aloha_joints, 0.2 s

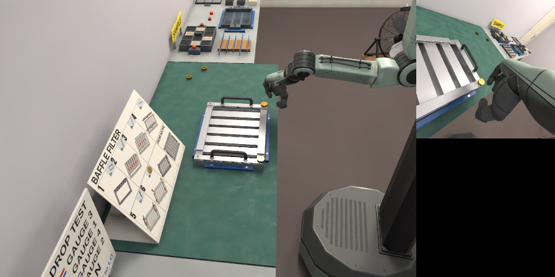R joints -11 -10 110 -33 -82 61, 474 -27 91, 0 0 -100, 63 -78 0, 27, tips 22 24 129, 22 86 130, 8 53 90, -13 48 79. Torso joints 811. Base. Camera 375 1149 976, 23 -70 -67, -96 -26 -6
[-0.188, -0.179, 1.925, -0.568, -1.432, 1.072, 0.23, 0.022, 0.024, 0.129, 0.022, 0.086, 0.130, 0.008, 0.053, 0.090, -0.013, 0.048, 0.079, 0.811, 0.000, 0.000, 0.000]

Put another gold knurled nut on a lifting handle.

[-0.016, -0.184, 1.925, -0.494, -1.296, 0.869, 0.21, 0.022, 0.025, 0.129, 0.022, 0.085, 0.130, 0.008, 0.053, 0.090, -0.013, 0.048, 0.079, 0.811, 0.000, 0.000, 0.000]
